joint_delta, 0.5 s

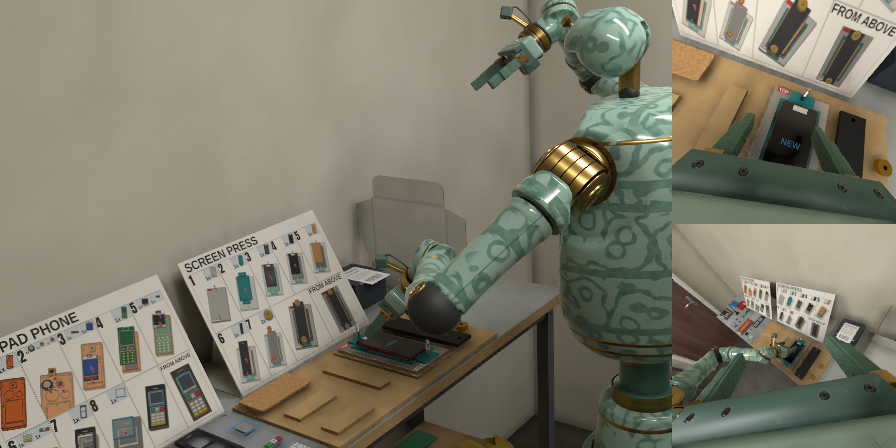R joints 105 39 -50 126 -116 92 24, 368 -36 1406, 47 68 -56, 74 -65 -17, 110. L joints 36 49 -62 118 39 -90 -80, 473 241 936, 64 9 -76, 14 -99 0, 79. Torso joints 417. Base. Camera -635 1601 1705, 64 -71 -29, -76 -64 -8

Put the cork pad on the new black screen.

L495460562424540353663500 B500500500
